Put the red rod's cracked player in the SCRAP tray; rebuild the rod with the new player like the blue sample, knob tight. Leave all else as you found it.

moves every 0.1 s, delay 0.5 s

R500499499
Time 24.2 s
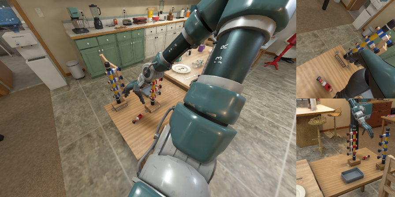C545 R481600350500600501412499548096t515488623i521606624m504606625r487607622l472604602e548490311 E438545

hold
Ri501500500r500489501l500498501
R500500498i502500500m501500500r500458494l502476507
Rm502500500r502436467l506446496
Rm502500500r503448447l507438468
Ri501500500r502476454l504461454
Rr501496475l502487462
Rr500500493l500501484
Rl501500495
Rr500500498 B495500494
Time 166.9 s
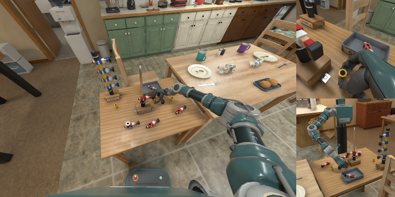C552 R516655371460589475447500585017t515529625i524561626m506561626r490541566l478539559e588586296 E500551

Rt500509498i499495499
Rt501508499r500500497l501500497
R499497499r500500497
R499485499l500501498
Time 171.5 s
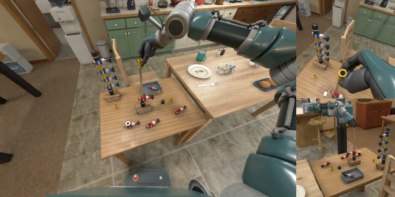C552 R493562357459590488470499595012t514531625i525559627m506557625r490541559l478540554e591531297 E500551

R499535499
R499545499
R499550498e503520503
R500553498e502521503
R499553498e500523504
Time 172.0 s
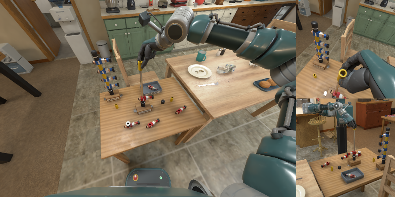C552 R493566357459590488470499595012t515531625i524559626m506557625r490541559l478540554e592531297 E500551

R499554498500501500500e501526503
R499553498e500526503
R499548498e497525504
R499542498e498522503
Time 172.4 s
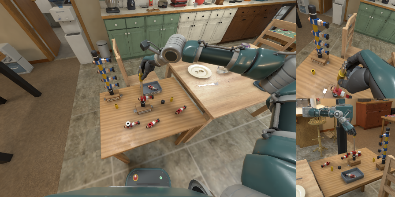C552 R493588357459591488470499595012t516530625i524559626m507556626r490541559l478540554e593541299 E500551

R499533498
R499523499
R499511499
hold
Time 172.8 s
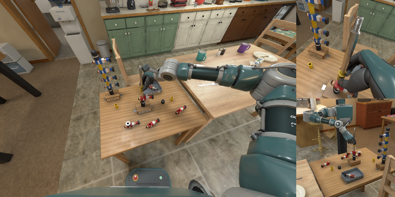C552 R493609357459590488471499596012t516531625i524559626m507557626r490541559l478540554e592551300 E500551

hold
R499500499500499500500t500506498i499494498
R499500499500498500500t500502500i500498500m500499500
R499499499500499500500t500499500i500501500m500501500
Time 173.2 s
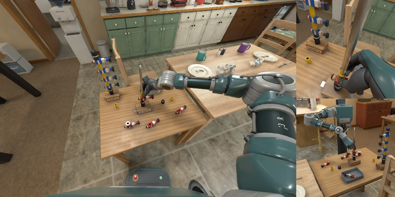C552 R493619357459590488470499596012t516531625i525560626m507557626r490541559l478540554e592556301 E500551

R499499499500501500500t500499500i500501500m500502500
Rt500498500i499502500m500503500
R500497499500499500500t500498500i499502500m500503500
R506488501500499500500t500495500i499507499m500507500r500500501l500500501
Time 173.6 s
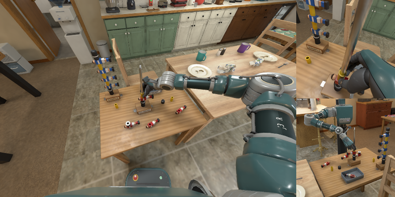C552 R493619357459590488469499595013t515530625i525560627m507557626r490541559l478540554e592556301 E500551

R513479503500501500500t500491500i500510499m500512500r500500503l500499502
R518473502t500487500i500514499m500516500r500500504l500499504
R521474499500499500500t500489500i500512500m500514500l501499504e515483487
R523488489500496499500t500494500
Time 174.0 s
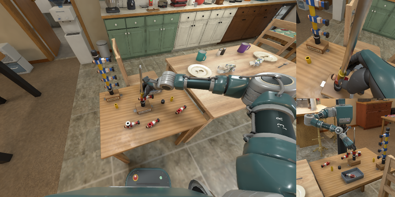C552 R493619357459590488469499595017t515528625i524562627m507560626r490541559l478540554e592556301 E500551

R524506478500493499500i500503500r500500502
R522524467500493499500t500500499l500500501
R519532462500494499500r500500502
R512539459500496499500r500499501
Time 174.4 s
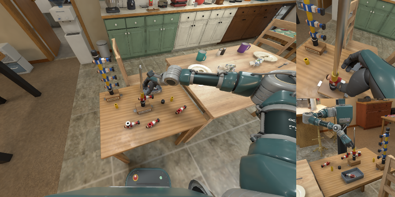C552 R500610358459590488470499595044t515517625i524576626m507575626r490541563l478539558e597551297 E500551

R506543461500497499500r500499501
R501545464500495499500e507519490
R500545468500492499500
R499539475500490499500
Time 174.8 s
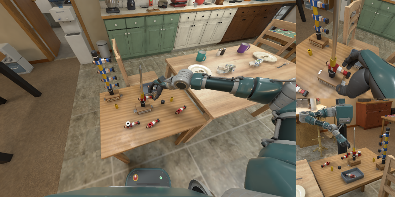C552 R510617346462591485461499592049t515515624i524579626m507579626r490541565l479539559e606554288 E500551

R500530482500491499500
R499516490500494499500
hold
hold
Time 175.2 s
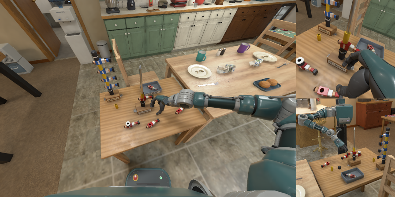C552 R512633333464591483456500590049t515515624i524579626m507579626r490540566l479539559e609560284 E500551

hold
R495508497500500500500t500505501i500494500m499494500
R491518494500499500500
R487525492t500505500i500494500m500494500
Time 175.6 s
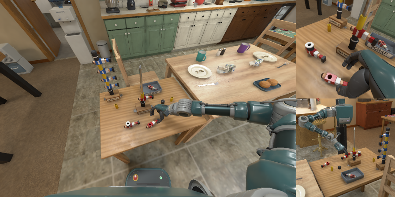C552 R512644327467592479446500584049t515515624i524579626m507579626r490540566l479539559e608565284 E500551

R486525492501499500500t500505500i500494500m500494500
R488523492t500505500i500494500m500494500
R491517493t500505500i500493500m500494500
R494509496t500505500i500493500m500494500
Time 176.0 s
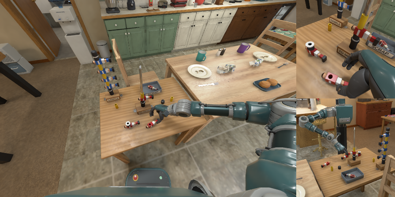C552 R511646326467592478446500584044t515517625i524576626m506576626r490540566l479539559e608566284 E500551

R497503498t500506500i500493500m500494500
Rt500506500i500493500m500494500
Rt500503500m500494500
Rt500504499i499497499m500498499
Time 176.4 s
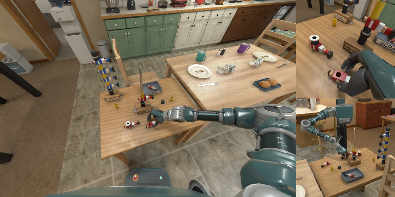C552 R506657323467592478445500584029t515524625i524567626m506568626r490540566l479539559e604577285 E500551

Rt500509497i499495498m500497498r500500499l500500499
Rt501515496i498494498m500496497r500500497l501500497
Rt501516495i499493497m500494497
Rt502515496r500500497
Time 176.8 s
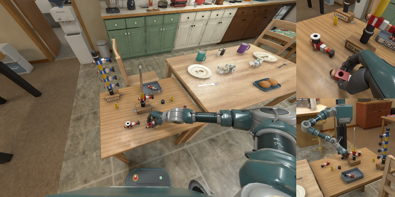C552 R505657323467592479445500584020t515527625i524562626m506563626r490540566l479539559e604578285 E500551

Rt502514496i499492497r500500497l501500498
R499498499l501500498
R499487499r500500497l500500498
R499474500r500500497l500500498e505483501
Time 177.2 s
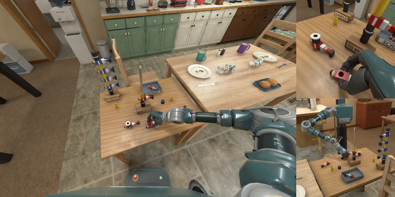C552 R505657323467592479445500584019t515528625i524561626m507562625r490540564l479539558e604578285 E500551

R499463502500502500500e507478500
R499457504500505500500r499501498l500501498e507477499
R498452508500509500500
R497449511500511499500
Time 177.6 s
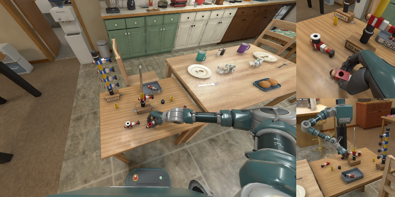C552 R505656323467592479445500584018t515528624i524561625m507562625r491540560l479539555e604577285 E500551

R496448513500512499500r500501499l500501499
R496448514500512500500
R497448514500511500500e498477505
R497448514500510500500r500501499l500501499e497475506
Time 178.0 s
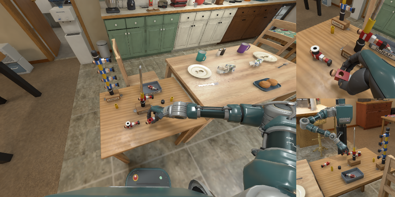C552 R505639325465592481451500587018t515528624i524561625m507562625r490541558l479540552e607568285 E500551

R497448514500507499500e497474506
R497448515500505499500
R498448515
R498449515500501500500
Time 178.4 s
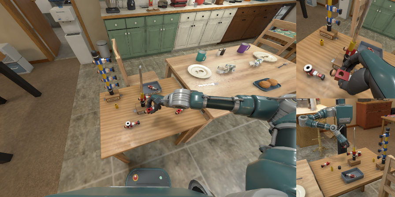C552 R504617331463592487467500594018t515528624i524561625m507562625r490541557l478541552e607560286 E500551

R499448515500501500500e494474503
R498448515
R498448515
R496449516
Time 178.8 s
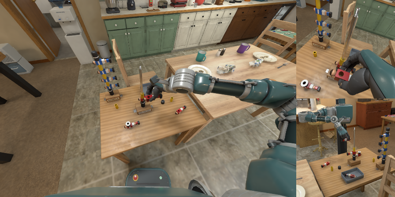C552 R503596338462592490475500597018t515528624i524561625m507562625r490542556l478542551e606551288 E500551

R489453520
R481459524501498500500e476480517
R477472524501496500500
R478484520500496500500
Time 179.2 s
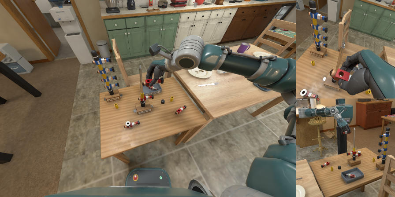C552 R503574344462592490476500597018t515528624i524561625m507562625r490542556l478542551e603540290 E500551

R485500513500497500500t503514496r500501500
R492511506
R497511501
hold
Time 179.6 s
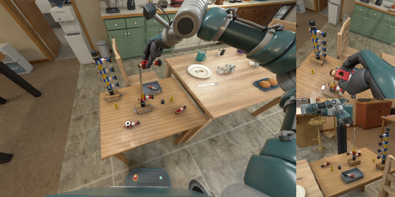C552 R497557353462592490473500596018t515528624i524561625m507562625r490542556l478542551e594533296 E500551

hold
hold
hold
R499501499
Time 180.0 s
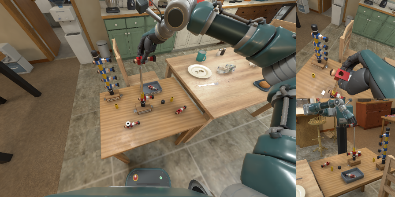C552 R493559357463592488471500596018t516528624i524561625m507562625r490543556l478542551e590534299 E500551

R500503499498500501500
R501505500
R501505500
R499505499499500500500
R498505498
R499506499
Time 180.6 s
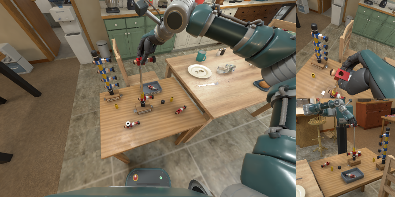C552 R493560357463592489471500596018t516528624i524561625m507562625r490543556l478542551e590534300 E500551

R499506499
R499505499
hold
hold
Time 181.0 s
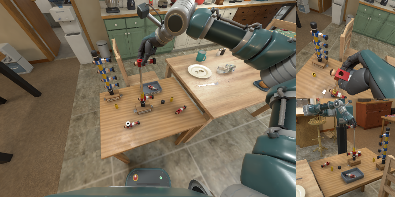C552 R493562357462591486471502596018t516528624i524561625m507562625r490543556l478542551e590536300 E500551

hold
R499506498
R499514498
R499526499
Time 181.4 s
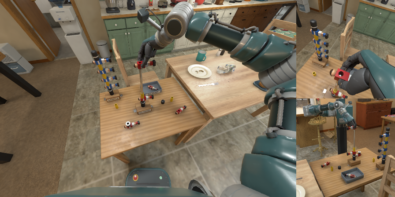C552 R493564357462591486471502596018t516528624i524561625m507562625r490543556l478542551e590537300 E500551

R499536499e504514500
R499546498e504517500
R499551498
R499554498
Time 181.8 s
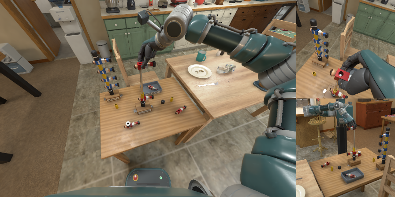C552 R493567357462591486471502596018t516528624i524561625m507562625r490543556l478542551e591538300 E500551

R499553498
R499549498
R500544498e499518501
R499533498t501514496
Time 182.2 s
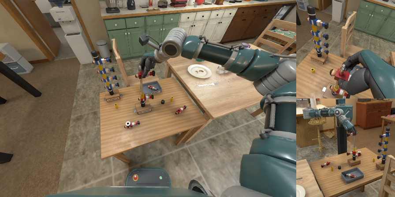C552 R493585357462591486471502596018t516528624i524561625m507562625r490543556l478542551e592545300 E500551

R499522499
R499511499
hold
hold
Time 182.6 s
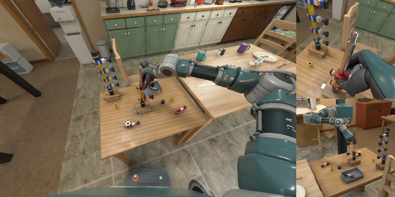C552 R493605357462591486470502595018t516528624i524562625m507562625r490543556l478542551e592554300 E500551

R499500499500499500500t500507499i499496499m499497499
Rt500499500i500499500m500499500
Ri500501500m500501500
R499500498500501499500t500499500i500502500m500502500
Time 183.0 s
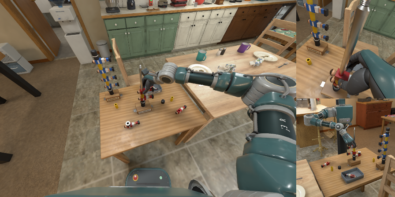C552 R493610357462591486470502595018t516529624i524562625m507562625r490543556l478542551e592557301 E500551

R499499498500500499500t500499500i500503500m500503500
R500497499500499500500t500497500i500503500m500503500
R505488501t500492500i500511500m500509500r500499502l500499503
R511478504500501500500t499489500i499513500m500513500r500498506
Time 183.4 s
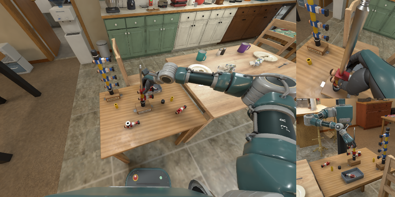C552 R493610357462591486470502595021t516527625i524562626m507562625r490543556l478542551e592557301 E500551

R515467508500502500500t499492500r500499505l501498506
R514463512500502500500r500499503l500499504
R505462523500504500500r500500502l500500503e494481504
R494464533500506500500r500500502l500500502
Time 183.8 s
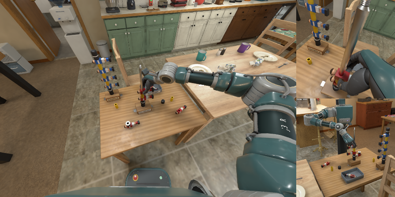C552 R494609357462591486469502595028t516524625i524567626m507567625r490543556l478542551e593556300 E500551

R483466538500507501500r500500502
R476469537501508501500r500500502
R467475528501508501500r500500502l501500501
R457481516501509501500
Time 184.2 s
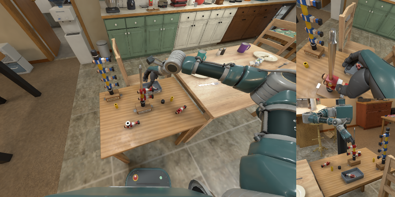C552 R499595363461591487473502596047t515516625i523578626m507578625r490541562l478540557e594550299 E500551

R449491502501509501500e460487517
R445499492501508501500r500499501l500499501
R446507485501507501500
R448514482500508501500
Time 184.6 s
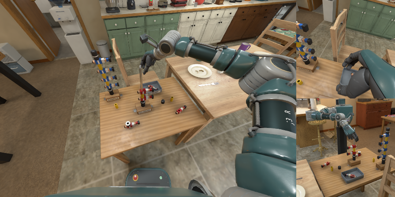C552 R491582378459591491483502599047t515516625i523578626m507578625r490541564l478540558e581544307 E500551

R454524481500508501500
R462534480501508501500e468512508
R474544480501507501500e479516505
R484549481500507501500
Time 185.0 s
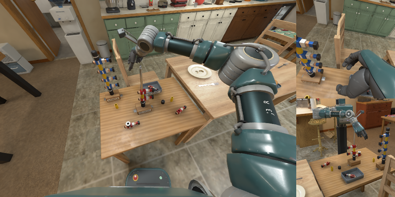C552 R469582377456590497495501600047t515516625i523578626m507578625r490540566l479539559e565541313 E500551

R492553483500506501500
R496554483500506500500
R498555483501505500500e493532500
R497554483501505501500e491531499
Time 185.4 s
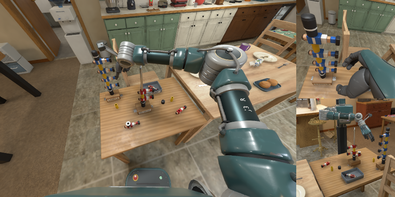C552 R454592370455589502504500600047t515516625i523578626m507578625r490540566l479539560e555544316 E500551

R497554484500505501500
R498552485500505500500
R499542487500504500500e492530495
R499531490501504500500e493519496
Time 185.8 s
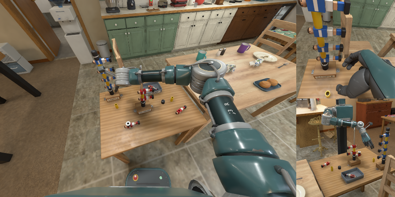C552 R451617363455589506514500599047t515516625i523578626m507578625r490540566l479539560e549558317 E500551

R499517494e494509498
Re498504499
hold
hold
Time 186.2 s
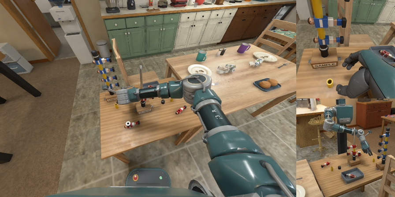C552 R450638357454588509520500598047t515516625i523578626m507578625r490540566l479539560e546572315 E500551

hold
R494508501t500503500i500496500m500497500
R487516503499500500500t500505500i500494500m500495500
R482523504t500505500m500495500
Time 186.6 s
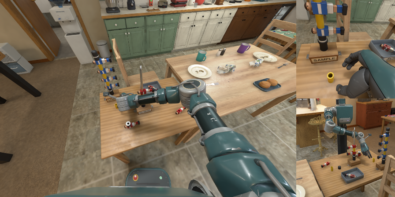C552 R450643356454588511522499598047t515516625i523578626m507578625r490540566l479539560e545574315 E500551

R481524504t500505500i500494500m500495500
R483522503t500504500i500494500m500495500
R487516502t500504500i500493500m500495500e487520491
R494509501t500505500i500493500m500495500
Rt500505500i500493500m500495500
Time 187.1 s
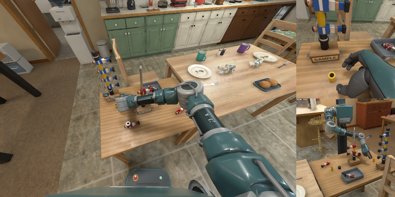C552 R447647357454588510522500598041t515519625i523574626m507575625r490540566l479539560e540578314 E500551

Rt500505500i500493500m500495500
Rt500505500i500493500m500495500
Rt500505500i500493500m500495500
Rt500501500i500498499m500495500
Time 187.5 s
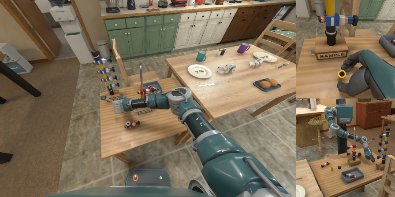C552 R441655359454588510522501598029t515523625i523566626m507569625r490540566l479539560e534586311 E500551

R499500499m500495500
Rt500500499m500495500
Rm500494500
Rt500508498i499497499m500499499
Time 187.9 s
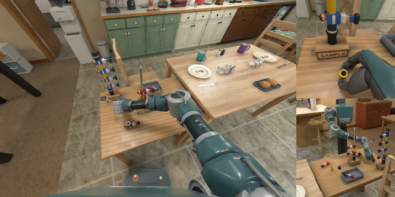C552 R441656359454588510522500598018t515528625i524559626m507563625r490540566l479539560e534586311 E500551

Rt501511498i499496499m499499498r500500497l501501498
Rt500509499m499500499l501500497
R500500499m500498499
R501500499t500506499r500501498l500500498
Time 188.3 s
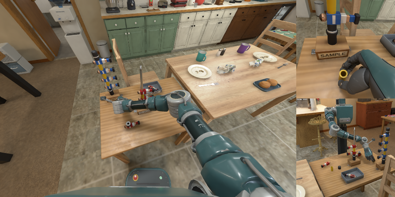C552 R441656359454588510522500598016t515527625i524558626m507557626r490540566l479539560e534586311 E500551

hold
hold
Rr499500499l500501499
hold
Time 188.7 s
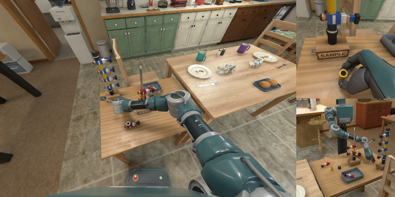C552 R441656359454588510522500598014t515529625i524559626m506558626r490540563l479539557e534586311 E500551

R500493499r500500499l500501499e503502500
R500480499e508502500
R501465499500498500500r500501499
R503455498500496500500t501507499l500500499
R506449498501493500500e521472510
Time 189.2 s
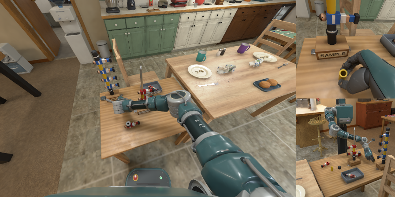C552 R441656359454588510522500598014t515529625i524559626m507558626r490541561l479540555e534586311 E500551

R509446497500489501500t501507498r500500499e526467510
R511444497500487500500i499495499e527462509
R512443496500486500500m499497498e528464506
R512444496500487500500e528465503
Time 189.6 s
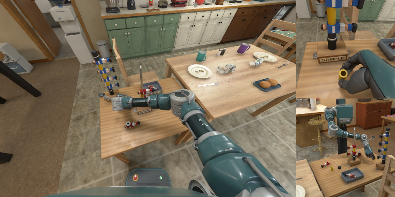C552 R442643358454588509520500598014t514529625i524558626m507558626r490542560l478540555e539583312 E500551

R514445497500488500500e525466501
R515445497500489500500e524465499
R517445498499490500500e525468497
R520446499499492500500
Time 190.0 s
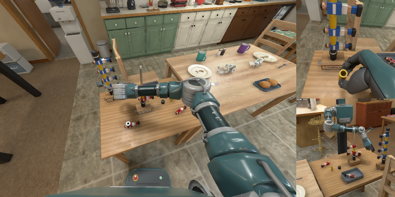C552 R446621357453588502503500600014t515529625i524558626m507558625r490542560l478540554e549568316 E500551

R522448500500495500500
R524450500500496500500e524473491
R526450501500497500500
R530452501500497500500
